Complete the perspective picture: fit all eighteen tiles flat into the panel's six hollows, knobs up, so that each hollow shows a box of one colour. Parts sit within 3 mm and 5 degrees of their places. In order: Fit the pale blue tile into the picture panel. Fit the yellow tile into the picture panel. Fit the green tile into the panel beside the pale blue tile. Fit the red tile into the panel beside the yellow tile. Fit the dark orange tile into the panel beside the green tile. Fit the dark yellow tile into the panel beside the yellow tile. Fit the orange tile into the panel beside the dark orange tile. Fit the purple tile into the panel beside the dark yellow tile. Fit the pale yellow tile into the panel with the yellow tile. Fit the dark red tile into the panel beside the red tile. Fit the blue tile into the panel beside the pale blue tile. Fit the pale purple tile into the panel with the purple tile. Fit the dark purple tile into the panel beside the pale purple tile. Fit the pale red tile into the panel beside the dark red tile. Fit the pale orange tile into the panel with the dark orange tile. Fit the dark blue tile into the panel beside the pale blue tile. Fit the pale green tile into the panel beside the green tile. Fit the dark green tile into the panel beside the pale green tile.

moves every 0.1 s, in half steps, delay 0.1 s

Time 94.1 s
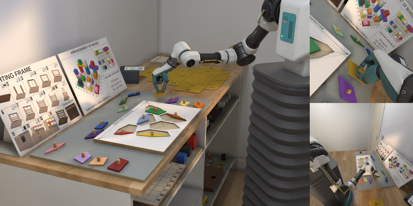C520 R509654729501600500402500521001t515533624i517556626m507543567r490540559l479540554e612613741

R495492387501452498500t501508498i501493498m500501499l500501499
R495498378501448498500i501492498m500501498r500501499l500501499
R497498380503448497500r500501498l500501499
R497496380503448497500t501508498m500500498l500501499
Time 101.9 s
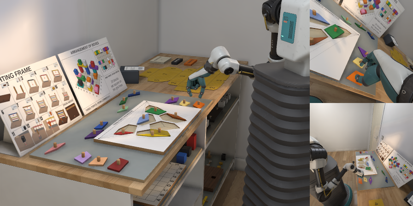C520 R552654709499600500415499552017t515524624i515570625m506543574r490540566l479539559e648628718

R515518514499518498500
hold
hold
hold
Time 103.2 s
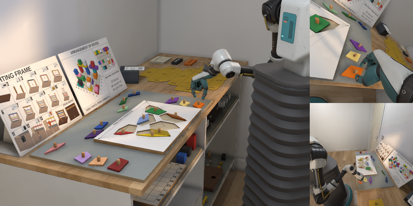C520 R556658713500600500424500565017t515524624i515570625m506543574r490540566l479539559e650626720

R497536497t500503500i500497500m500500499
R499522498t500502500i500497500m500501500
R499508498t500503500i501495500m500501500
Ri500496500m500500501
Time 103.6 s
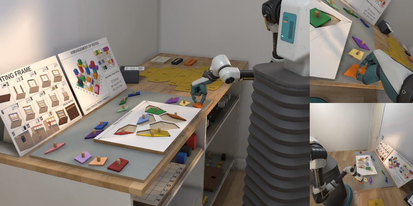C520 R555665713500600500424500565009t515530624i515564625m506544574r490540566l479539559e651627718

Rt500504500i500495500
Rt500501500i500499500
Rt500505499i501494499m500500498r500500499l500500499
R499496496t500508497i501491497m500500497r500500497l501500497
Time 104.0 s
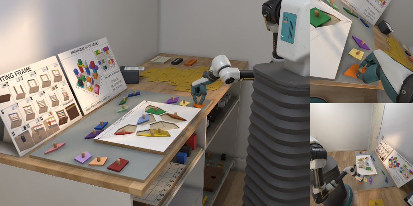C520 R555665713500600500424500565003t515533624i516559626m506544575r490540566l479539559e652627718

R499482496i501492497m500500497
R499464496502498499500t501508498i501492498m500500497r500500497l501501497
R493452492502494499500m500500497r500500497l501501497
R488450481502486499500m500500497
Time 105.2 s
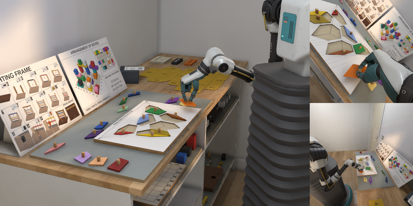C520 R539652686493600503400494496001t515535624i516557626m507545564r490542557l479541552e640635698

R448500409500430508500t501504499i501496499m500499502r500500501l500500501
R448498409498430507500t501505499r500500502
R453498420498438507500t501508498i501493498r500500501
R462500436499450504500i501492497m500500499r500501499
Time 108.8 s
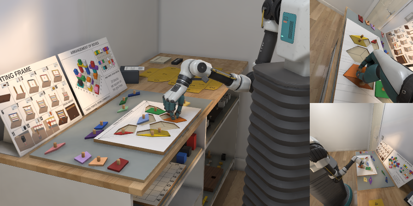C520 R523662659497600498427496432002t515534624i516557626m507543570r490541562l479540556e616635687

Rt500500501i500499500m500500498r500500499l500500499
R499496498t500498500i500502500m500500498
Rt500496500i499504500l500500499
R499488498t500490499i499512499m500500501r500500501l500500501
R501470498t500492500m500500502r500500502l500500502
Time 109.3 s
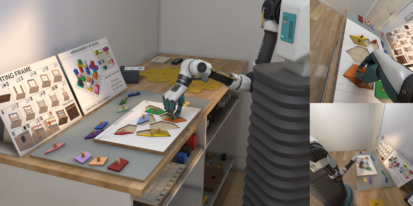C520 R523662659497600498427497432005t515532625i516559626m507544569r490541561l478540555e616635687

R502458508500506500500t500495500i500507500m500499503r500499503l501499502
R501460525500516500500t500499500m500499503r500500502l501499502
R502472549500532500500m499500502r500500502l501500502
R503486572500548500500m499501502r500500502
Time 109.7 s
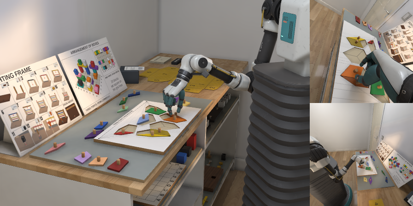C520 R523656661497600498423496436017t515524625i515570626m507543572r490540564l478539558e615634689

R504496591501560498500
R503498601501566498500
R503498606502568499500
R503498608502570499500
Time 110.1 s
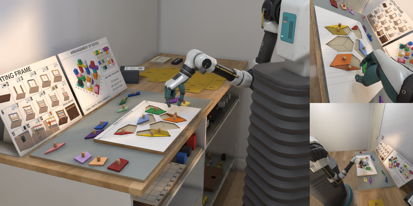C520 R524654679498600499405498470017t515524624i515570626m506543574r490540566l479539559e621634701

R502496604500570500500
R503496606499572498500
R501498608501572498500
R501498608501572498500
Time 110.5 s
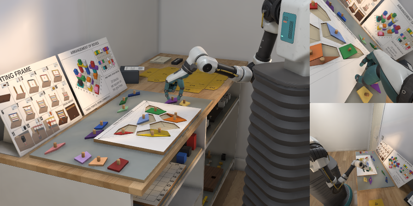C520 R524654701498600500402498519017t515524624i515570626m506543574r490540566l479539559e623630716

R503502599501566498500
R504506589499558498500
R501510566500546500500
R501514544502530499500
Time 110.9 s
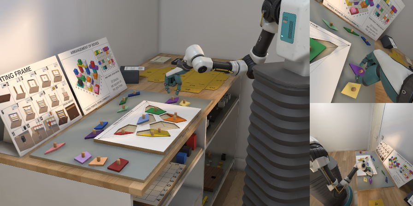C520 R525655722500600500421500561017t515524624i515570626m506543574r490540566l479539559e621624729

R500514521502516499500
hold
hold
hold
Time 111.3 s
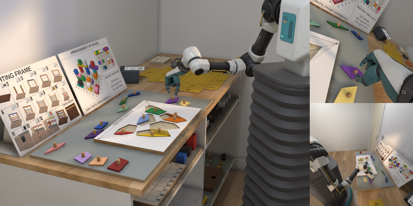C520 R525658729500600500431500573017t515524624i515570626m506543574r490540566l479539559e620623730

hold
R501518498t500505500i500494500
R501536498
R501536498t500505500i500494500
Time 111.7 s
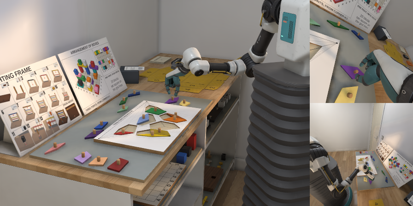C520 R525660729500600500431500572014t515527624i515567626m506543574r490540566l479539559e620624729

R499520496t500504500i500493500
R499508498t500504500i500494500
R499502498t500504500
Rt499504500i500498500
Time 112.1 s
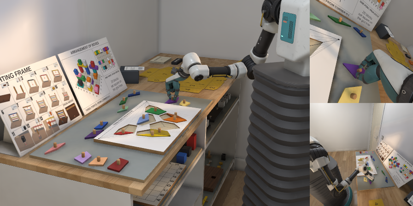C520 R525665729500600500431500572004t515532624i516559626m506544574r490540566l479539559e621625726

Rt500502499i501496499
Rt500506498i501491497m500500498r500500498l500500498
R499494498t501507498i502490497m500500497r500500497
R499480498t501508498r500500497l501500497
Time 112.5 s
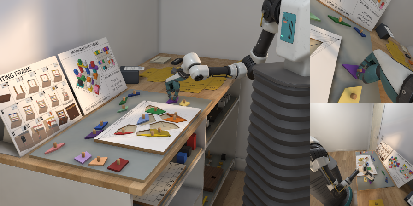C520 R525665729500600500431500572001t515533624i516556625m506544573r490540565l479539558e621625726

R499462496500498500500m500500497r500500497
R499452490500494500500m500500497r500500497l501501498
R499450477500486500500m500500497r500500497l500500498
R494456452498468501500t501509497m500500497r500500497l500500498
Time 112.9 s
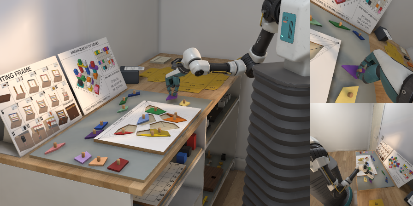C520 R525658728500600500429500570001t515534624i517556626m506544569r490540561l479540555e620624729

R490464426498448501500
R486478404497432503500m500500497r500501497l500501498
R486492391497424503500
R484498386494420502500t502508498m501500497l500501498
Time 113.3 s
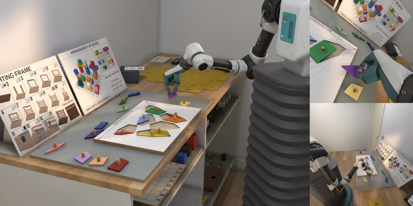C520 R522652712499600499408500538001t515534624i517556626m506544566r490541558l478540553e620625727

R482498386494420502500
R482496386494418502500m500501498r500501499l500501499
R482498386496420501500
R482498386496420499500
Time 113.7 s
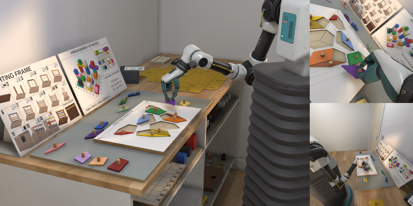C520 R519652689500600495402499482001t515534624i517556626m507545563r490541557l478541551e617630716

R482498386493418498500r499502499
R485498388495420497500
R485498388495420497500
R484498386495420497500
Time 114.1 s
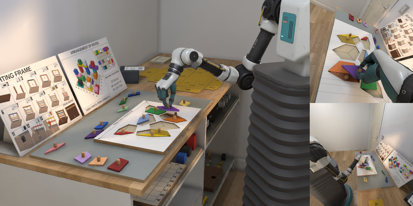C520 R516652666505600494427499432002t515534624i517556626m506545563r490543556l478542551e605631701

R483496388495420497500
R484496400497430497500
R488498420498444499500
R496502445499460498500
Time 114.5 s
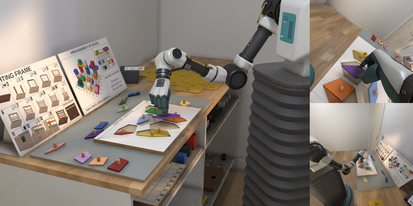C520 R512652645510599495471498404002t515534624i517556626m506545563r489543556l478542551e589625683

R499504469500476500500
R502502487500490500500
hold
hold
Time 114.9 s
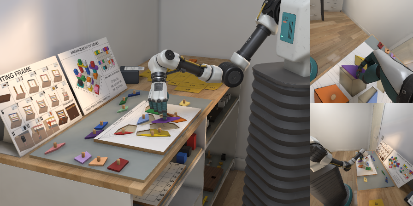C520 R512653639512599496486498401002t515534624i517556626m506545563r489543556l478542551e583620676

hold
R501500498501510502500
R501504498500518500500
R504516499500514500500
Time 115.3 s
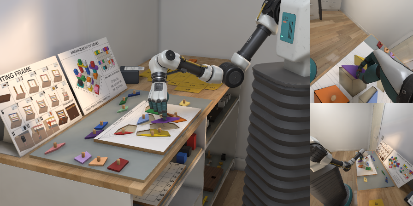C520 R512654639511599496482498402002t515534624i517556626m506545563r489543556l478542551e584620676

R502526499
R502528499
R502520499
R499510498
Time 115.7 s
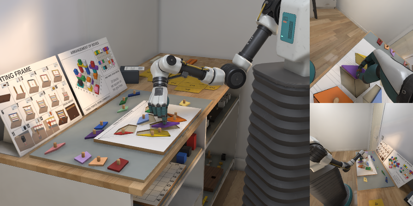C520 R512659639511599495478498402002t515534624i517556626m506545563r489543556l478542551e586622676

R499502496
R499498496500500506500t503508498
R505502496502500512500
R508504498500500515500
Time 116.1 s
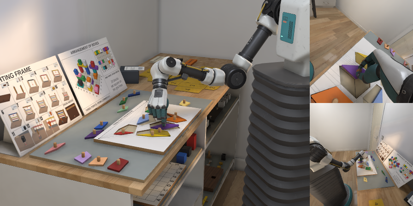C520 R511661638508600495478497402002t516534624i517556626m506545563r489543556l478542551e586622676

R510504497500500515500
R508504498501500510500
R507504496502500506500
hold
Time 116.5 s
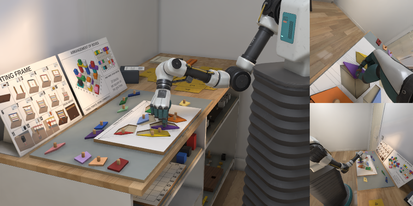C520 R512661638499600496478496403002t517533624i517556625m506545563r489543556l478542551e591625675

hold
R504498499
R504488499t500508498i500493498
R503472497501492496500
